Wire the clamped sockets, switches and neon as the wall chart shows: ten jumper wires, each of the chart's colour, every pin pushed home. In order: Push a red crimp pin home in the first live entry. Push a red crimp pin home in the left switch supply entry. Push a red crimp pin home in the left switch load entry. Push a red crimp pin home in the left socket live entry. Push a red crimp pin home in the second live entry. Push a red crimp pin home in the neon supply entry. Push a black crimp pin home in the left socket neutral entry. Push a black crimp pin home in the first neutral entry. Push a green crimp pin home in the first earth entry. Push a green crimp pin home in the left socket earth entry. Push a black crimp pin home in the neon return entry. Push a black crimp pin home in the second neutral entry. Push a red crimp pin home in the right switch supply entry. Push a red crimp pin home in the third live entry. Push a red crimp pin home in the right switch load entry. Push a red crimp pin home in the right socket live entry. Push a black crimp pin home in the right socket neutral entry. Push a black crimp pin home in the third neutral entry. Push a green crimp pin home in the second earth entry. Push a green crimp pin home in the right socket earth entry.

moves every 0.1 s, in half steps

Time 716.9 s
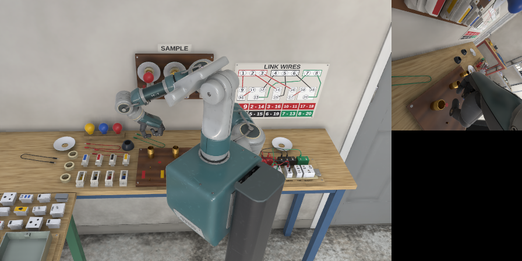C538 R462732530505599489593500536005t518532607i518561608m507543574r490540566l478539560e512653524

B547547516
B546545516
B544543516
B540539514
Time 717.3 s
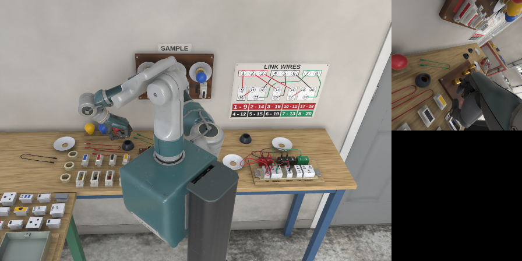C538 R429732526505599489592500540005t518532607i518561608m507543574r490540566l478539560e480653523

B535534512
B528527510
B520520507
B511511504
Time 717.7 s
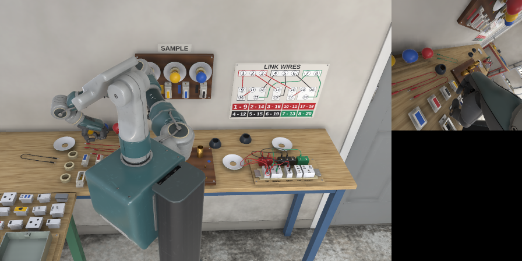C538 R408732522505599489590500543005t518532607i518561608m507543574r490540566l478539560e459653521

hold
hold
hold
hold
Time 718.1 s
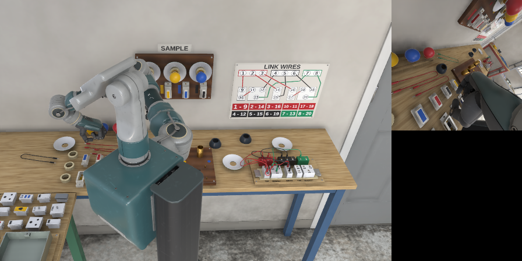C538 R408732522505599489590500543005t518532607i518561608m507543574r490540566l478539560e458653521

hold
hold
hold
hold
